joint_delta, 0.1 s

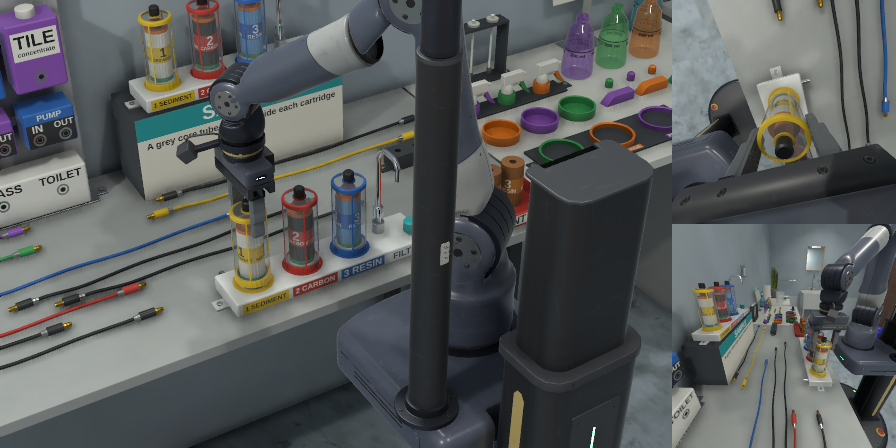R joints -38 17 104 0 59 128, 340 217 951, 0 0 -100, 100 0 0, 56. Torso joints 461. Base. Camera -965 821 1949, 70 -41 -58, -52 -86 -2

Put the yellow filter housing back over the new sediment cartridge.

R499502498498500765490 B500500500
